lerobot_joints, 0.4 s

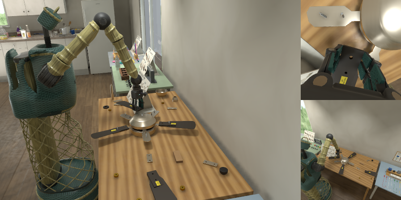R joints 135 -6 4 114 3 -21 58, 667 -145 881, 0 0 -100, -80 -60 0, 53. Torso joints 662. Base. Camera 534 -1983 1708, 12 92 -39, 99 -14 -4
{"j1.pos": 134.8, "j2.pos": -6.2, "j3.pos": 4.5, "j4.pos": 113.7, "j5.pos": 2.9, "j6.pos": -20.6, "j7.pos": 58.1, "grip.pos": 48, "t1.pos": 662.3, "forward.pos": 0.0, "left.pos": 0.0, "turn_left.pos": 0.0}

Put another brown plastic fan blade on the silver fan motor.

{"j1.pos": 135.4, "j2.pos": -5.5, "j3.pos": 4.3, "j4.pos": 115.6, "j5.pos": 2.7, "j6.pos": -19.4, "j7.pos": 57.5, "grip.pos": 38, "t1.pos": 662.3, "forward.pos": 0.1, "left.pos": 0.0, "turn_left.pos": 0.0}
